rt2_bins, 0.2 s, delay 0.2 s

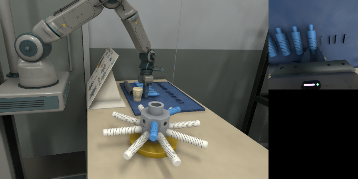R 589 66 26, 1 0 -100, -2 -100 0, 22. Base. Camera 275 -850 391, 25 91 -33, 97 -25 4

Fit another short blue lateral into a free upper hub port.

0 133 122 136 128 128 101 255 128 128 128
